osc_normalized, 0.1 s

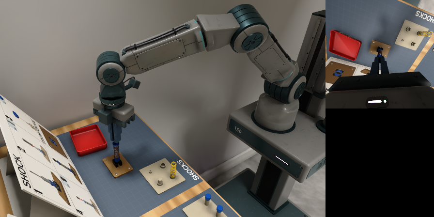R 663 -137 969, 0 -1 -100, -37 93 -1, 5. Base. Camera 942 448 1517, -50 -65 -57, -81 59 4

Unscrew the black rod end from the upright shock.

[0.000, -0.003, 0.000, -0.005, -0.003, 0.311, 1.00, 0.000, 0.000, 0.000]
